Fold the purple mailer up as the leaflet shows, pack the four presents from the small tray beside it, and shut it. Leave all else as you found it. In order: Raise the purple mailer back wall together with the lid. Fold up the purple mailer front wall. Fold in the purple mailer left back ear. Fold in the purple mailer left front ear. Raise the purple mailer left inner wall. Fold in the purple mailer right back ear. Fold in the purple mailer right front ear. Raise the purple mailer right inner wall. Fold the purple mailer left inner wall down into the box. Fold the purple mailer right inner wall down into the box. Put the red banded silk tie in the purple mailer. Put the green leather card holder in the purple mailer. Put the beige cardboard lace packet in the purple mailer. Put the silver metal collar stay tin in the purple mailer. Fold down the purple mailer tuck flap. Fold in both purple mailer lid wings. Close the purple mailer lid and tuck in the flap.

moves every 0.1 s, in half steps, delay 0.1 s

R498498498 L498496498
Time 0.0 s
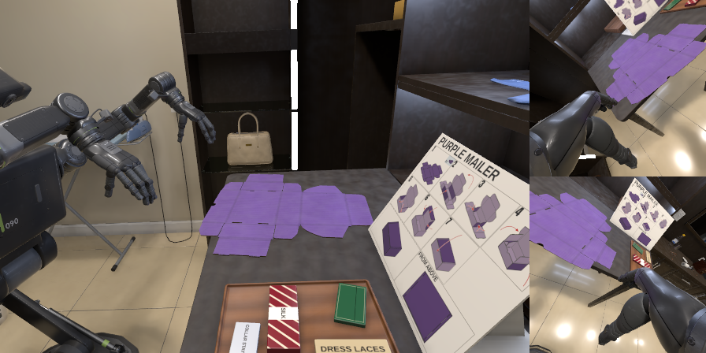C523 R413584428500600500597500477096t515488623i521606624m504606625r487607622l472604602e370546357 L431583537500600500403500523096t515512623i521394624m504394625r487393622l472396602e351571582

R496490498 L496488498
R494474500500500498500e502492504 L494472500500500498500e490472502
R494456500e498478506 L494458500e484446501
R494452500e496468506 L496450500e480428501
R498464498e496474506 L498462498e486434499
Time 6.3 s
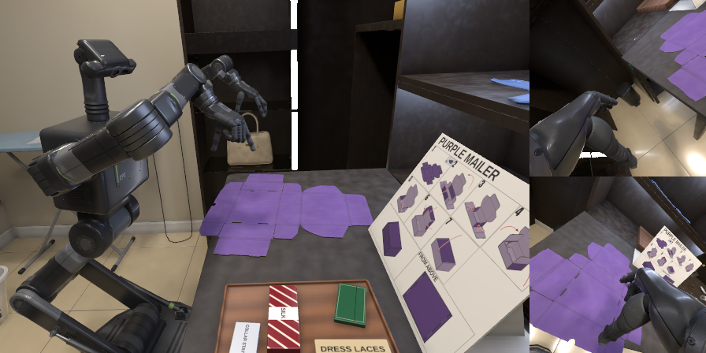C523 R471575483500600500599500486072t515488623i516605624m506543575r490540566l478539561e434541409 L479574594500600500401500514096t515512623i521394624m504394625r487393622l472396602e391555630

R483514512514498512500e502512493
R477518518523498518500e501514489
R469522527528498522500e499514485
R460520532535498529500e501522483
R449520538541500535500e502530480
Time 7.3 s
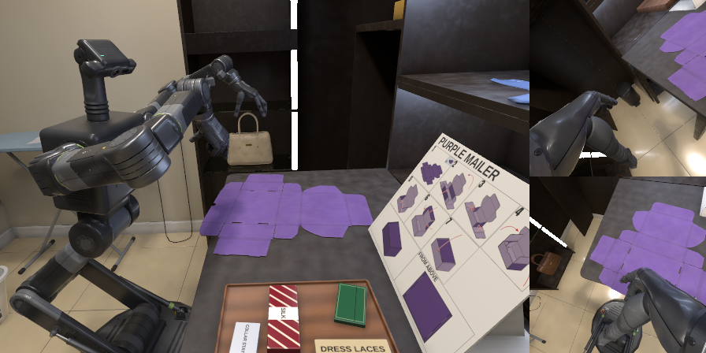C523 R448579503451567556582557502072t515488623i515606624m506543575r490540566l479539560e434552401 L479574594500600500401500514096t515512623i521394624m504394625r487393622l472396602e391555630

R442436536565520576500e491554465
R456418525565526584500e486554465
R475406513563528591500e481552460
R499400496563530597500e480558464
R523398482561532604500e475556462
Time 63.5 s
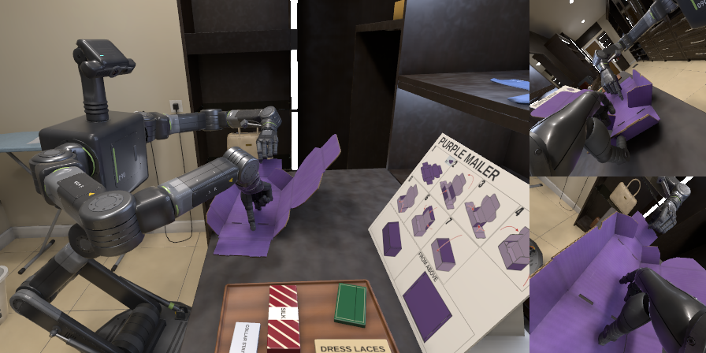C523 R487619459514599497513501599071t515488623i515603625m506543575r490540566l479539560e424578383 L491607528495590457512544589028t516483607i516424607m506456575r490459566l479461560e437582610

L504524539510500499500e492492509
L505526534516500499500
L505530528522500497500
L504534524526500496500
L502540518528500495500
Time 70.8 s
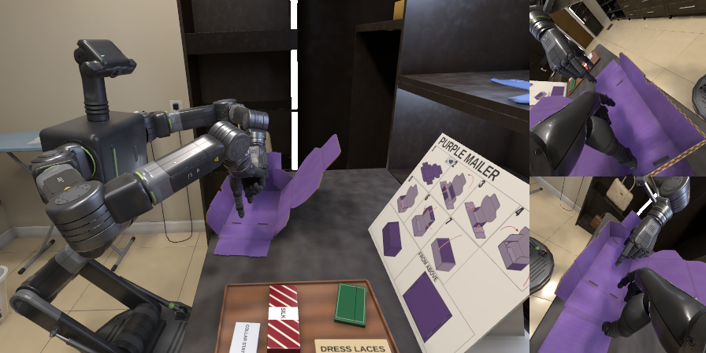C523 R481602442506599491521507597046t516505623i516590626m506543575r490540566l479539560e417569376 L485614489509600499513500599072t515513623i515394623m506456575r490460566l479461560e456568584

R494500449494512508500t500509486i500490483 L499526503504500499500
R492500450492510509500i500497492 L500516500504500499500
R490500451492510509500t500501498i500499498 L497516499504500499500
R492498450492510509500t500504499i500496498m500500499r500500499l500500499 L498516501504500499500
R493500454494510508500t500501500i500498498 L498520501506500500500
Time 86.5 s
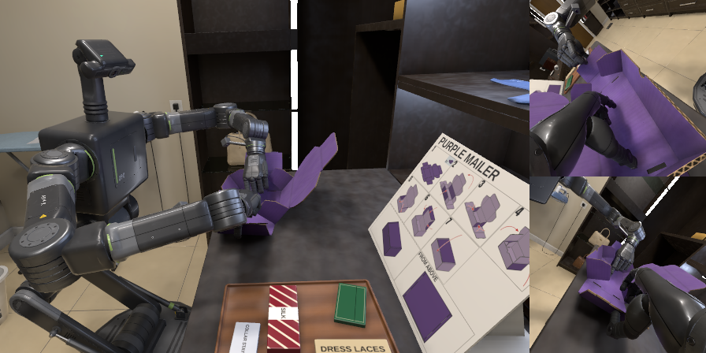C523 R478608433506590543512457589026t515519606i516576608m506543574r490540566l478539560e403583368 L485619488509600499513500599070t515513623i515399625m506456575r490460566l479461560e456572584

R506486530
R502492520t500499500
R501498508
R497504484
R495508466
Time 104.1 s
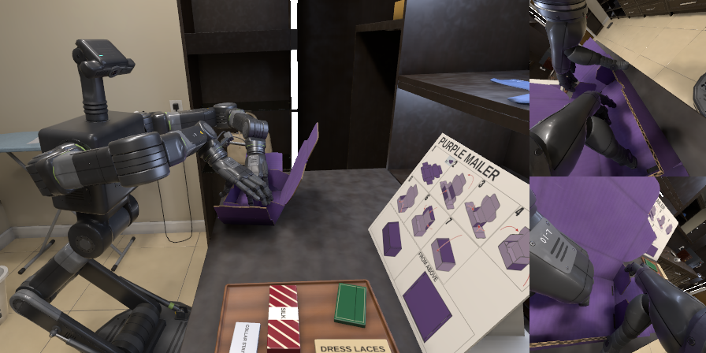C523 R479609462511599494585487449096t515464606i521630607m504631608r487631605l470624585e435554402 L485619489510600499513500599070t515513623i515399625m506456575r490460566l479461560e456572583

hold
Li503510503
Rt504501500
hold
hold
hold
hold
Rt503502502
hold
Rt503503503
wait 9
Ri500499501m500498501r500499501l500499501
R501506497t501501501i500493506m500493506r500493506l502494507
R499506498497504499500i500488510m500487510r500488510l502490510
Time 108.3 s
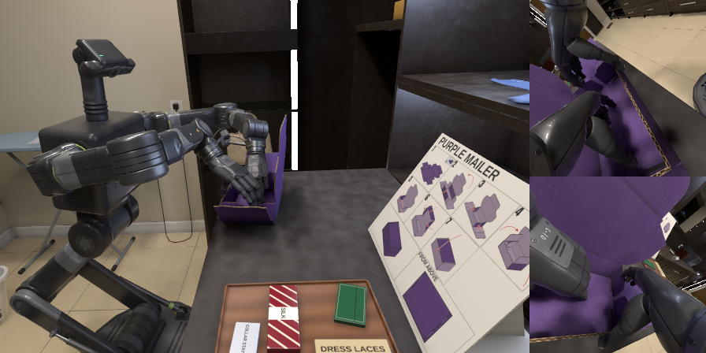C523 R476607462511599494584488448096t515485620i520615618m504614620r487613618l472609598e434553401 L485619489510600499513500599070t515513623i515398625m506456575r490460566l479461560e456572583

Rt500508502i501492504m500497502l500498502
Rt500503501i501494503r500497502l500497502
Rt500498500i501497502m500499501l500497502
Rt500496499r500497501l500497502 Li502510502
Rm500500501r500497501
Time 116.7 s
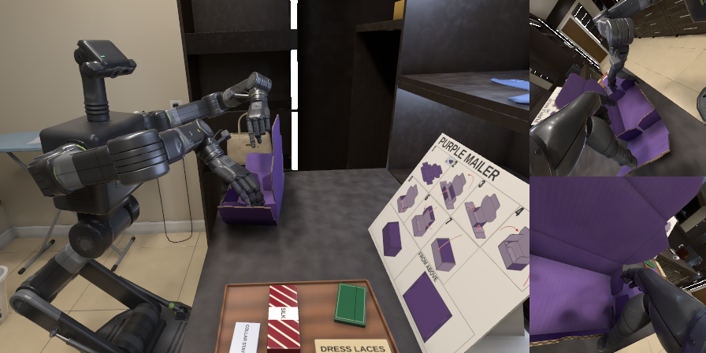C523 R477608462510599494584488448096t515481619i521615620m503611623r488606621l472603603e434552401 L487583519508598481515518597072t515513623i515395624m506456575r490460566l479461560e442565605

Li507500500m500455546
Lm501441534
Lm501458514
Lm501478501
Lm500491499
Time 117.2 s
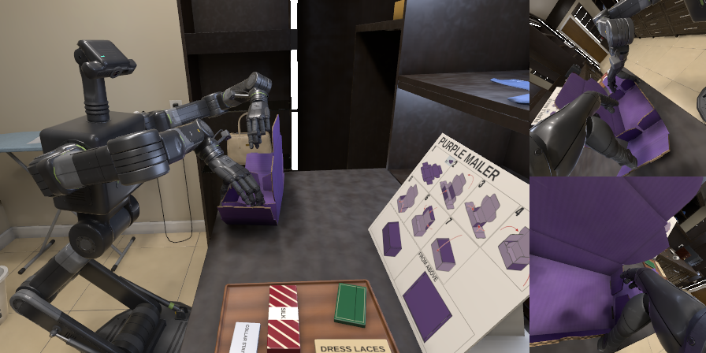C523 R477608462510599494584488448096t515481619i521614620m503611623r488605621l472603603e434552401 L487583519508598481515518597096t515513623i523398626m506402626r490460566l479461560e442565605

L498498501t500499501i501498500m500501500
Rt500499500i500497501m501500499r500502499l500502499 L502508531491498497500t500493502i501504500m500510500
R499504498501500504500t501496499i500501499m501505497r500509496l500508495 L508524575477494493500t500488502i500510500m500512500
R500504500t500494497i500505496m500508494r500513494l500510493 L511536610468492492500t500485501i500511500m500512500
R501506502t500494496i500505496m500509494r500512493l500511491 L511542618468494492500i500510499m500512500e419542567
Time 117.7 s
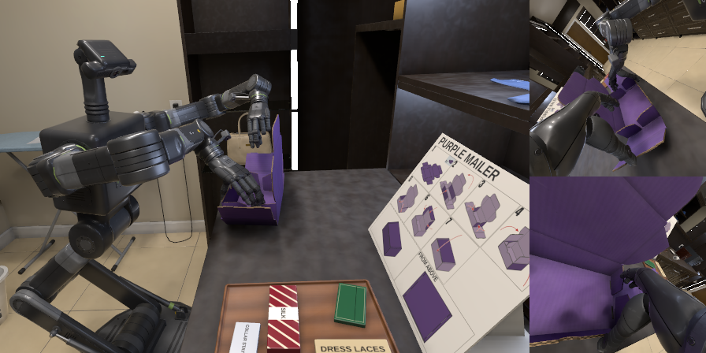C523 R477608462510599494584488448096t515480619i521615619m504612622r488608620l472606601e434552401 L488585526511596474514524596088t515507624i524403626m506405625r490460566l479461560e437569610

Ri501503497m500507496r500508495 L513546611473496494500i500510500m500511500e428528551
R501502497t498498498i501501498m500503498 L513552603480498498500t500496499i500504500m500505500
Rt500500499 L508540571488500502500t500492500i500505500m500503500
Ri501498501 L504518532t500495500m500503500r500500499l500500499
Rt501500500i501500500 L499500504500500500500t500501500i500500499m500501500r500500499l500501500
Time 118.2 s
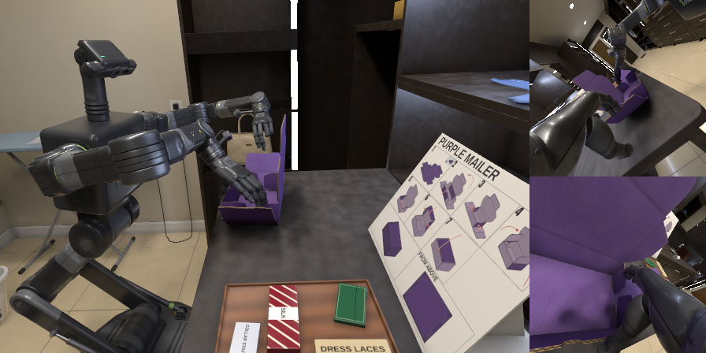C523 R477608463509599494584489448096t514474615i521622613m504621616r488620613l473614595e435553402 L492596552515588455512544589061t515493625i524416626m506418625r490460566l479461560e421577622

Rt501503502i500499501m500499501r500496503l499499501 Lt500499500i500501500r500501500
Rt500506503i500497501 Lt500493499i500504500m500503499r500500499l501500500
Rm500498501 Lt500501500i500501501m500499500r500500501
Ri500497502 Lt500498500m500499500
Rt500504502 Li500499500r500500501
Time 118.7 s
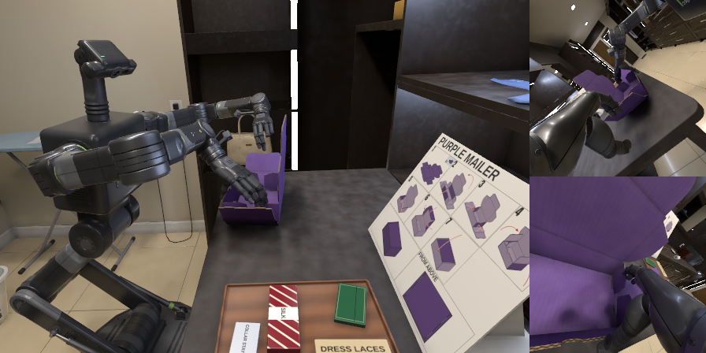C523 R477608463509599494585489448096t515477616i521622613m504620617r488617616l472613596e435553402 L492597553515588455512544589052t515487624i524420625m506420625r490460566l479461560e420577622

L499498496
Ri500497501r500499501 L497498497
Rt500501501m500499501l500499500 L497500497500498500500
Rt500499500 L494510489498496501500
Ri500498501 L494522477494498500500
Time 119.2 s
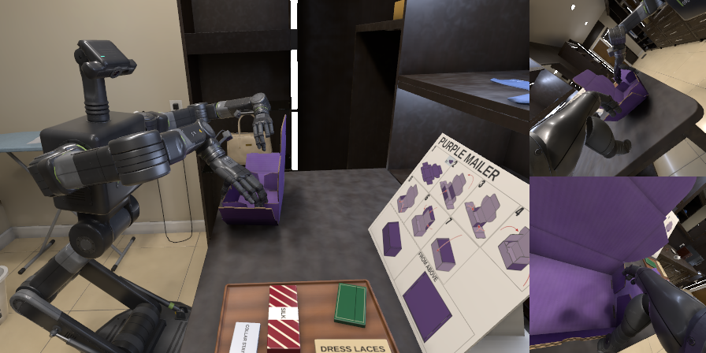C523 R477608463509599494585489448096t515480618i521622613m503619617r488616617l472612597e435553402 L492597553515588455511544589054t515488625i524419625m506419625r490460566l479461559e420577623

Rt500499499 L494532468492500501500
Rt500499499i500499501 L495536464492500501500
L494520462494500500500
Rt500497498m501501499r500505496l499508493 L493498460496500499500
L493480458
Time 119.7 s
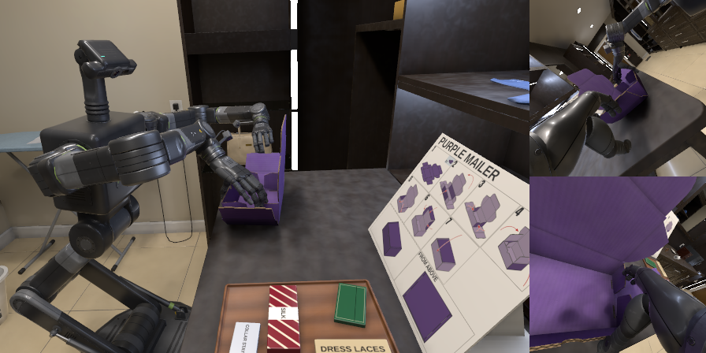C523 R477608463509599494584489448096t515478617i521622613m503619618r488616617l473609599e435553402 L491604545515585450510549587054t515488625i524419625m506419625r490460566l479461559e420580622

L492474456
Rt500499500 L494472456
L493472454
R497502499t500501501i500497502 L493474452e516488491
L493476452
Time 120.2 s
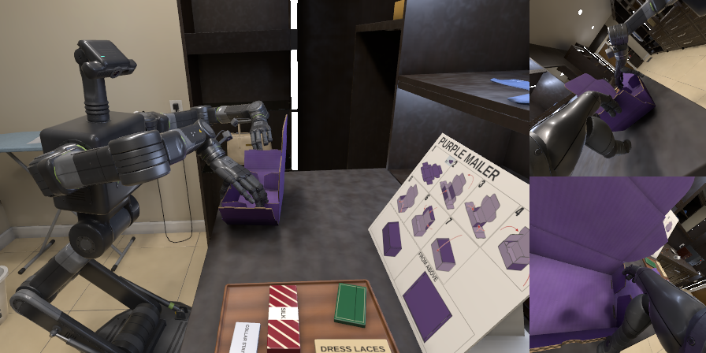C523 R477609463509599494584489448096t515475616i521623613m504620617r488621613l472614595e435553402 L490599535515585449510550586054t515488625i524419625m506419625r490460566l479461559e424580620

Rt501503502m500499501r500494504l500498502 L492482450
Rt501502501 L492488450
L491490448
Ri500498501 L491494448m501500501
L491498446
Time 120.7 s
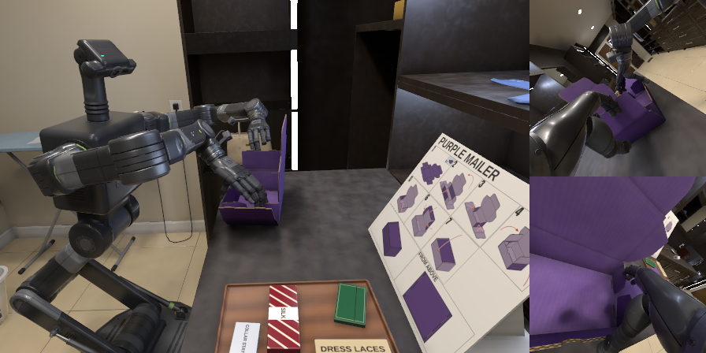C523 R477609463509599494584489448096t515476616i521622614m504620617r488615617l472612597e435553402 L488595522515585449510550586054t515488625i524419625m506419625r490460566l479461559e429578617

L491506448
L493514452
L493522454m499500499e517502486
L493530460i500499500
L494538468i500498500
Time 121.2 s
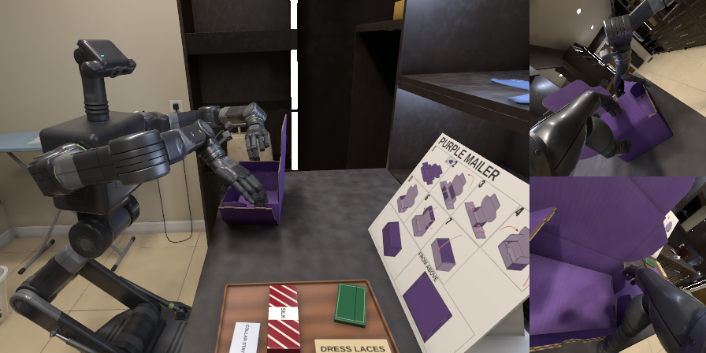C523 R477609463509599494584489448096t515477617i521622614m504620617r488615617l472612597e435553402 L487597510515585449510550586053t515488625i523421625m507419626r490460566l479461559e435579612

L495544472504500501500i501497500
L496544474508500499500
L495528478508500498500
L496514489506500498500
hold
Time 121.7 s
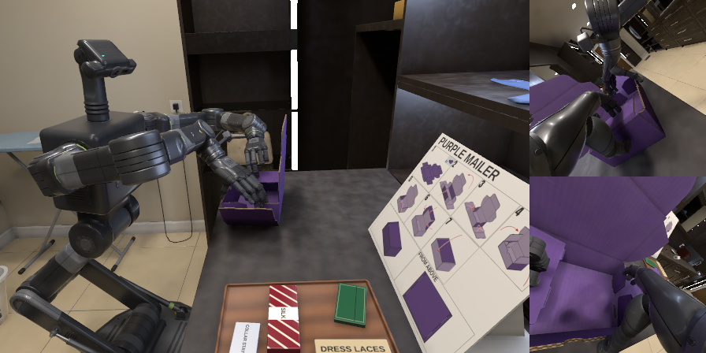C523 R477609463509599494585489448096t515477617i521623613m504619617r488615617l472612597e435553402 L486607504515586452511547588055t515488625i524417625m506419625r490460566l479461559e438581609

hold
R501500496 Li500501501
R501498491501498502500t500504501i500496502m500498500 Li500502501
R503498489503496501500t500506503i500495503
R504498488503496501500
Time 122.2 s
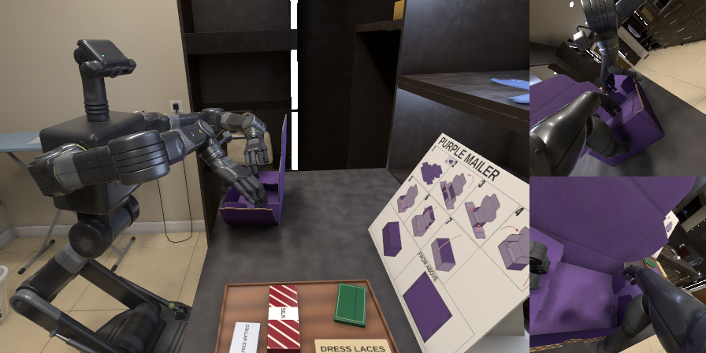C523 R477608462509599494585489448096t515477617i521622614m504619618r488615617l472612597e434553401 L486607504516587453511546588055t515488625i524417626m506419625r490460566l479461559e438581609

R505498490501496502500t500505502i500496502m501499501 Li499503500
R505498490t500505502i500496502
R502498493501498504500t500505502i500496502m501498501 Li499503499
Rt500505502i500495503m500498501l500499501 Li500503499
Rt500506502i500495503m500498501r500499501
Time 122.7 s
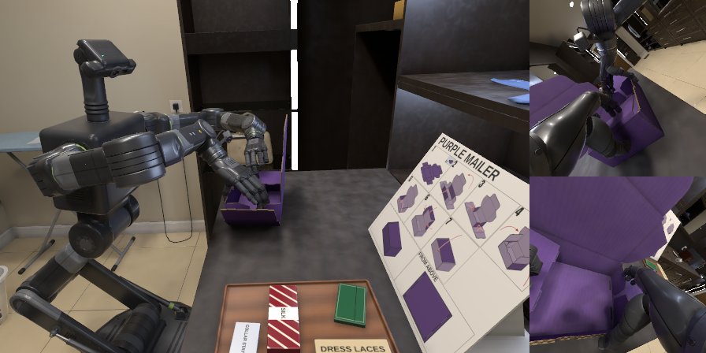C523 R479608460509599495586490450096t515484620i521619615m504617618r488615617l472612597e433553399 L486607503516587453511546588055t515488625i523418626m506419625r490460566l479461559e438581609

Rt500506502i500494503m500498501 Li500503500
Rt500507502i500494503m500497501l500499501
Rt500507502i500493503r500499501
Rt500508502i500493503m500497501l500499501
Rt500508501i501493503m500497501r500498501l500498501
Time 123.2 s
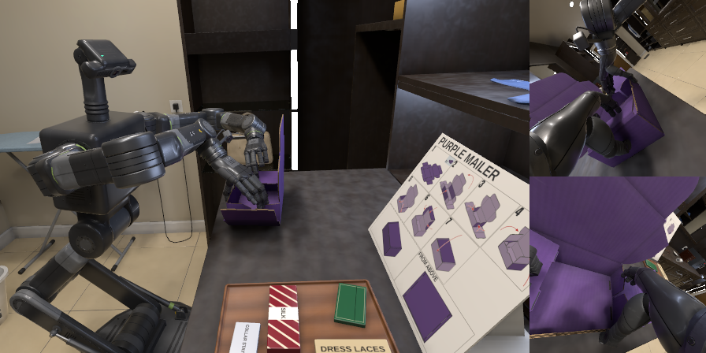C523 R479607460509599495586490450096t515490622i520616617m504613620r488614618l472611598e433553399 L486607503516587453511546588055t515488625i523418625m506419625r490460566l479461559e438581609

Rt500509501i501493503 Li501503500
Rt500508501i501492503m500497501r500498501 Li501504500
Rl499499501 Lt499500499
Rt500507502i500492503
Rt500508502m500499501r500499501l500499501
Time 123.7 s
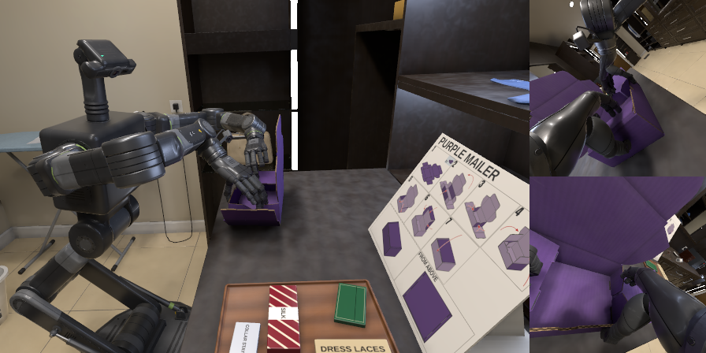C523 R479607460509599495586490451096t515495623i521614618m504609621r488611619l472609599e433552399 L486607504516587453511546588054t515488624i524419625m506419625r490460566l479461559e438581609

Ri500492504 Lt500499500i500503500
Ri500492504m500499501r500499501 L497500499502498499500t500494501i500501500m500505500
Rr500498501l500499501 L496500499508496499500
Rt501505501m500499501l500498501 Lt501500500
Rt501502501i500494503m500500501r500498501l500498502 Lt501494500i499504500r500500499
Rt501498500i500495502m500501500 L497500499502500499500t502494499r500500498l500500499
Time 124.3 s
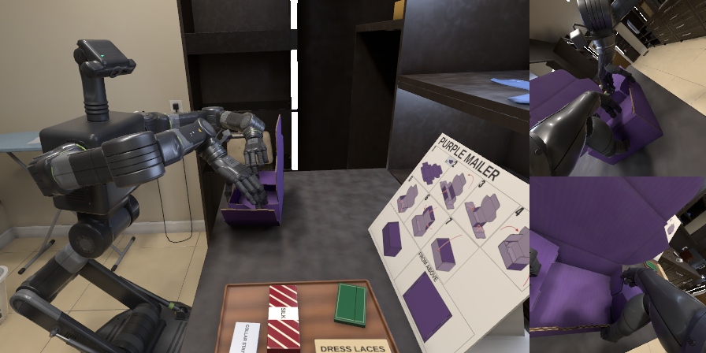C523 R479607460509599495586490451096t514495623i521614619m504608622r488609621l472607601e433552399 L486608504517588456509543590051t514485625i524418625m506421625r490460566l479461559e438579609

Rt500497500i500496502r500498500l500499501 L497500499504500499500t501492499m500503499r500500497l500500498
Rt500496499m500501500l500499501 L497500497506500500500i500504499m500504499
Rt501496499i501497501 L499502496510500499500i500505499r500499498l500500498
Rt501496499i501498501m501501501 L499502496514500498500i500505500m500504500
L499502498516500497500t500494500
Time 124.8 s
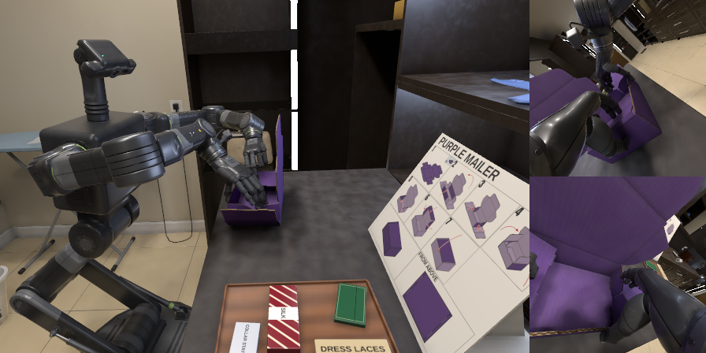C523 R479607460509599495586489450096t514490623i520613620m503609623r488607621l472604602e433552399 L485608504517590460509539592045t515482624i523421625m506423625r490460563l479461557e439578608

L499504498515500499500m500503500
L499504498515500499500t500494500i500504500m500503500e510478491
Rt500499500r499499500 L499504498515500499500t500494499i500504499m500504499
L500504500516500499500i500505499
L500504500516500499500t500495499m500504499
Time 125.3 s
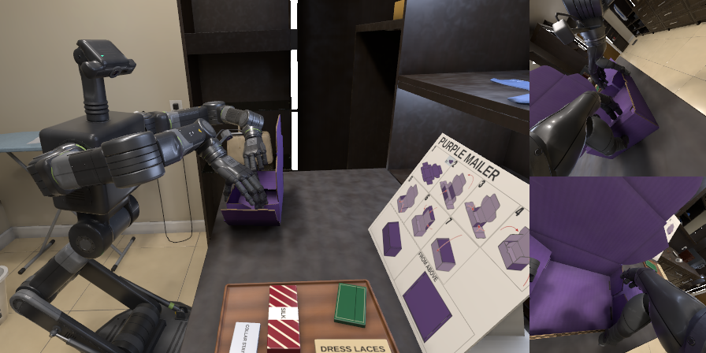C523 R479607460509599495586490450096t515486622i520614620m504610623r488606621l472604602e433552399 L485609504518594472510527596038t514479624i524424625m506426625r490459563l479461557e441573606

L500502500514500498500
L500502500512500498500i500503500
L500502500512500498500t501496500i500503500
L498502501512500498500m500502500
L499504503514500498500t500496500i500503500
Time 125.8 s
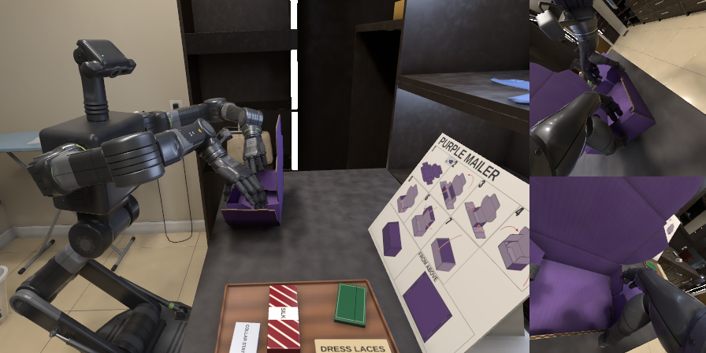C523 R479607460509599495586490450096t514485622i520614620m504610623r487606621l472604602e433552399 L486610505519597483510515598032t515476624i524427625m506429624r490459563l479461557e443570604

L498504501515500499500t500495499i500504500m500503500
L500504500516500499500m500504500r500500499
L500502500520500498500t501497500m500502500
L500502500524500496500t501496500i500503500m500502500e515468474
L499500503516500499500t501496500i500504500m500503500
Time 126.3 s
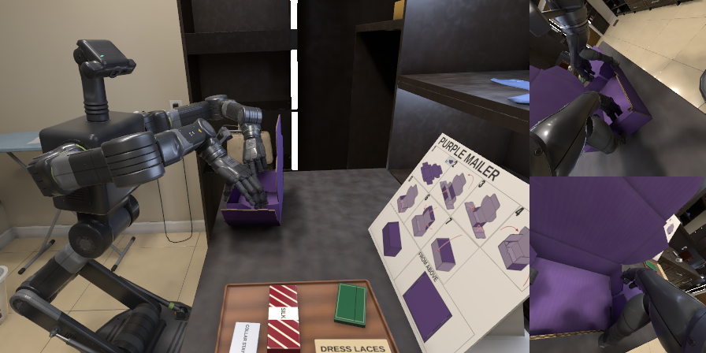C523 R479607460509599495586490450096t514485622i520614620m504610623r487606621l472604602e433552399 L486611506521598496510502599025t515471623i524430625m506432624r490459562l479461557e446566600

L501498508502500499500
L500498513492500501500t500496499i499505499m500504499l500499499
L500496513488500502500t500496499i499505499m500505499
L499494511484500501500t500496499i499505499
Rt500499499m500502499r500503499l500501499 L501496508482500502500t500496499i500505499m500505499
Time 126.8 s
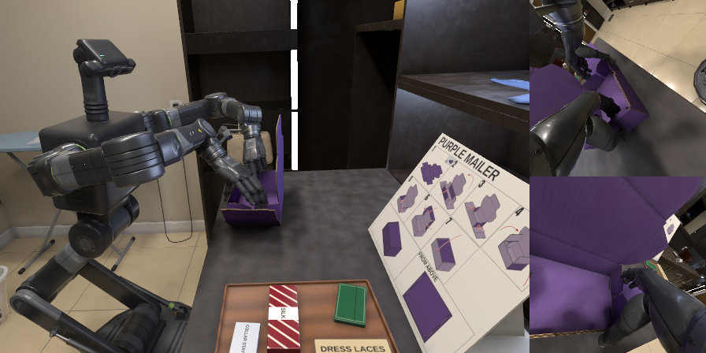C523 R479607460509599495586489451096t515485622i521614620m504610624r487606621l472604602e433552399 L486611508521598499510499599017t516466623i523433625m506434625r490459562l479460556e445565600

Rt501500500m500499500r500500501l500499500 Lt500496499i500505499m500506498r499500499
Rt500497498m500502499r500506498l500506496 L498496501494500500500t500495499i500506499m500506498
Rt500497498 Lt501495499i499506499m500507498l500500499
Ri500497501l500505497 Lt501494498i499507498r500499499
R497498499500500500500i500496502 L497498499t501492497i499507498m500508497
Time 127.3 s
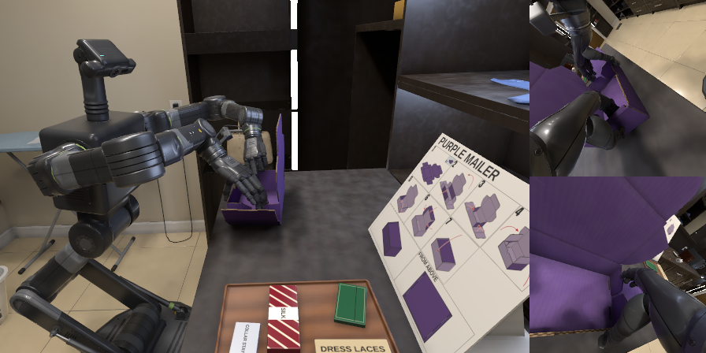C523 R479607460509599495586489451096t515484620i521614620m504611623r487610620l472609599e433552399 L486611509520597490510508599011t516462622i524436625m506436625r490459561l478460555e443568604

Lt501491497i499508498m500509497r500499499
Ri500496502 Lt501490497r500500499l501500499
Lt501488496i499508498
Ri500496501 Lt501486495m499509497r500500499
Lt502485494i499509497m499510496r500499499l500499499
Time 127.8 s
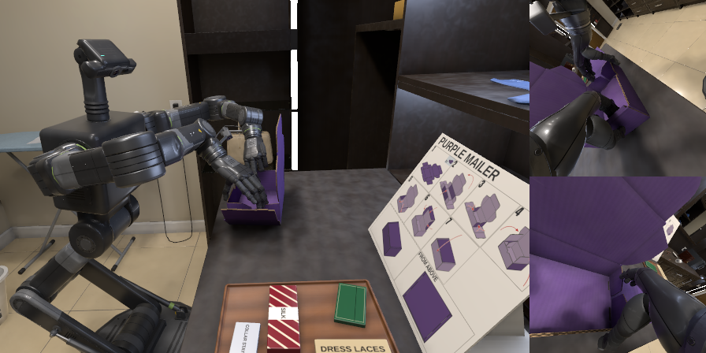C523 R479607460510599494586489451096t515483620i521612621m504612622r487612619l472610598e433552399 L486611509520597490510508599009t516462622i523437625m506438625r490459560l479460554e443568604

Lr500499498l500499498
L498496501498500501500r500499498
Ri499496502 L499494503496500501500r500499498l500499498
L499494503490500501500r500499498
L499496503482500502500
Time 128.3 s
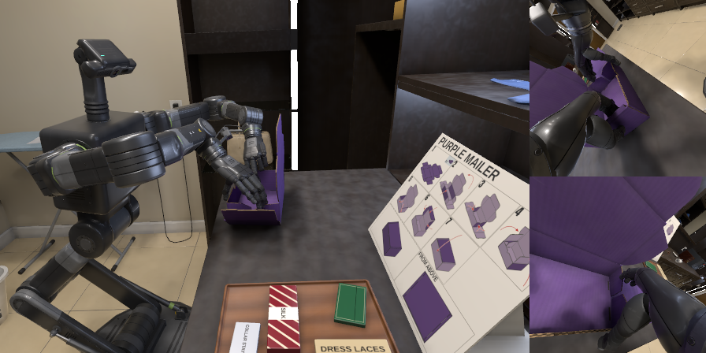C523 R479607460510599495586489451096t515483620i521611621m504612622r487612619l472610598e433552399 L486611509520597489510509599008t516461622i523438625m506438625r490457557l478459552e443568604

Ri499497501 L499498504478500503500t502483493i499510497m500512495
L499498504478500503500t502480492i498512496m500513494
L499496503477500501500t503479490i498514495m499515492
L499498503479498501500t503479490m499516492
Ri500497501 L497500499496500499500m499517492
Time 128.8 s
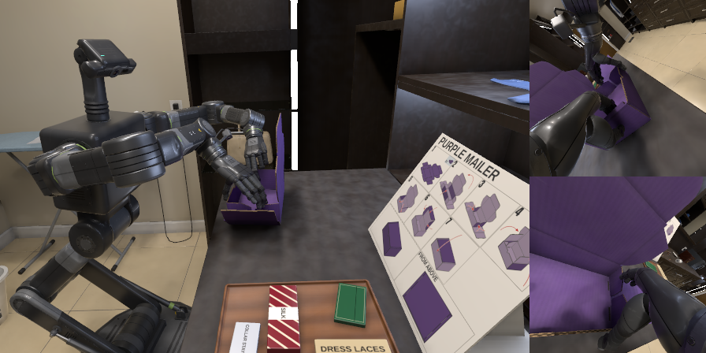C523 R479607460510599495586489451096t515483620i521611621m504612622r487612619l472610598e433552399 L486610509518594472510526596006t515459621i523438625m507437626r490457556l478458551e439574609

L498502494515500499500t503480491i498514495
L498504492525500498500
L498506492527500498500
L498506492527500498500t503482493i498512496m498515493e520466477
L498506494524500496500t502487495i498509497m498511494
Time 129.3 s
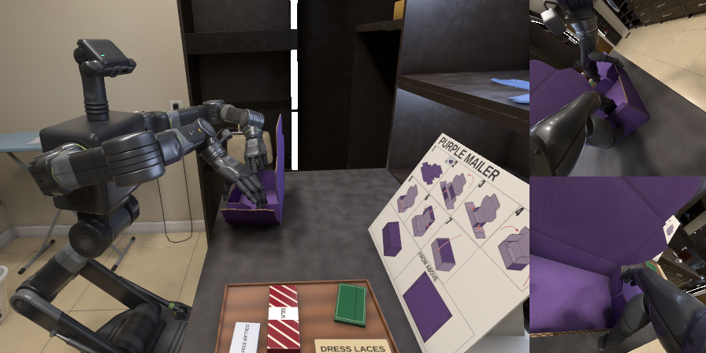C523 R479607460510599495586489451096t515483620i521611621m504612622r487612619l472610598e433552399 L486612509519596481510517598005t516459622i524439625m507438625r490457556l478458551e441572606

L499506496516500499500t502485494m499511495
Ri500498501 L499506498508500499500t503481492i498510497m499512495
Lt503478490i498511496m500513494
Lt503477489i498512496
Lm499514493
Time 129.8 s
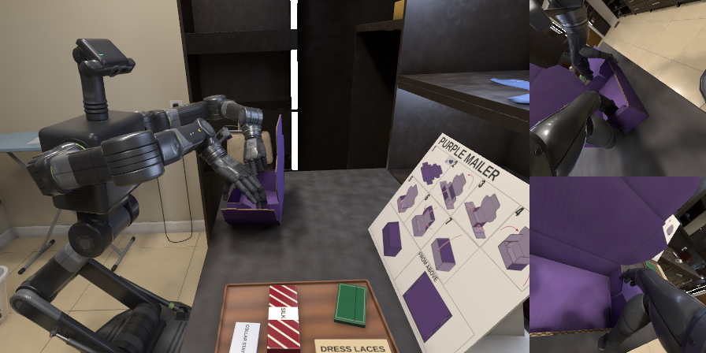C523 R479607460510599494586489451096t515483620i521611621m504612622r487612619l472610598e433552399 L486612509520598493510505599006t516460622i523439625m506439625r490457556l478458551e444567603

Lt503479490
L499510498t502483493i499509497m499511495
L499514498t502487495i500507498m500509496
Ri500498500 L499520498t502489496i500505498m501508497
L499524498t502491497i500504499m500507498
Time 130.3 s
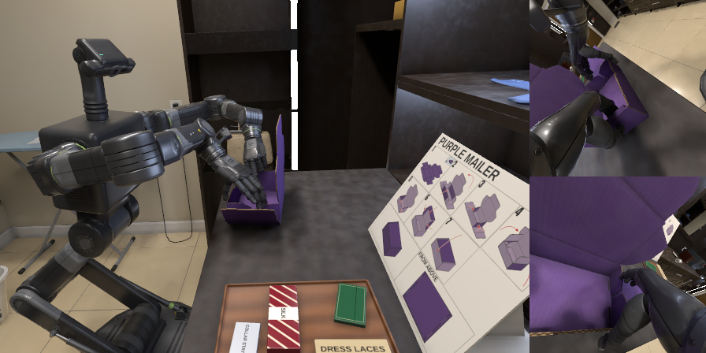C523 R479607460510599494586489451096t515483620i521611621m504612622r487612619l472610598e433552399 L486612509521598493510505599006t515460622i523440625m506440625r490457556l478458551e444567603

L500528500t502492497m500506498
L498528501i500503499m500505498
L498528501t501492498i499504499
Ri499498501 Lt501492498
Lt501492498
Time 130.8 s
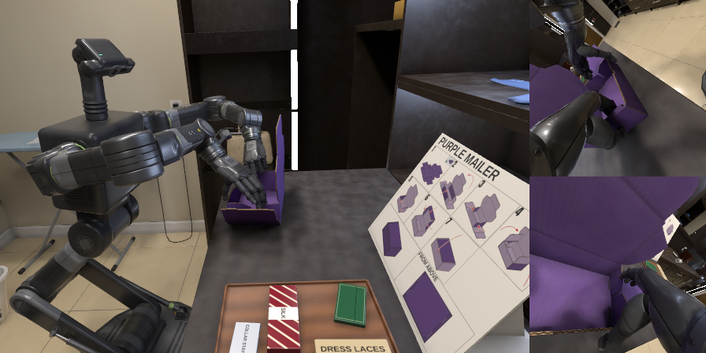C523 R478607460510599495586489451096t515483620i522611621m504612622r487612619l472610598e433552399 L486614508522597492510506599006t515462622i524441624m506441624r490456555l478458551e444568603

Li500502499
hold
Ri499499501 Lt501492498
L499520503
L499514503m499502500
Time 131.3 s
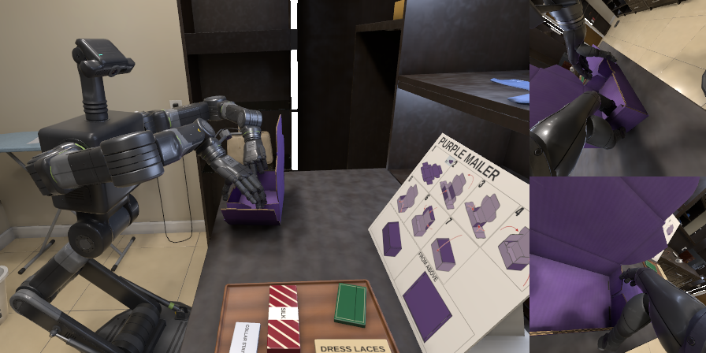C523 R478607460510599495586489451096t515483620i521611621m504612622r487612619l472610598e433552399 L486614508522597492510505599005t515463623i523442624m507442623r490456555l478458551e444568603

L499508503504500505500
L498502501
L498500501i499503500m500504499
L498500501501498502500m500505498
Li499504499
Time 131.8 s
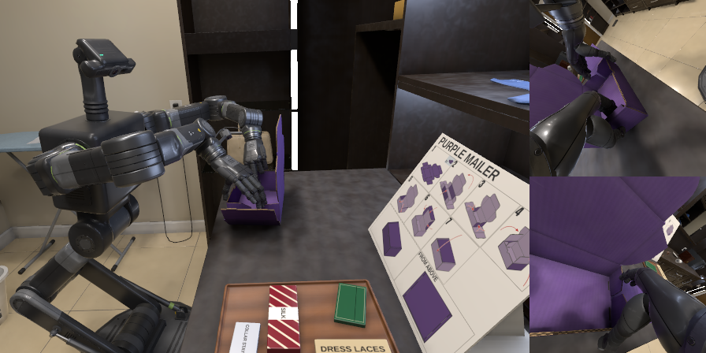C523 R479607460510599494586489451096t515483620i521610622m504612622r487612619l472610598e433552399 L486613509521598494510504599006t515462623i523441624m506441624r490456556l478458551e444568602

Ri500500499 Lt501492498m500506498
Ri500501499
R499500496501496502500 Lt501488496i499506498m500507497
R495496491501486502500 Lt502485494i499508497m499509496
R493492485500474500500 Lt502485494
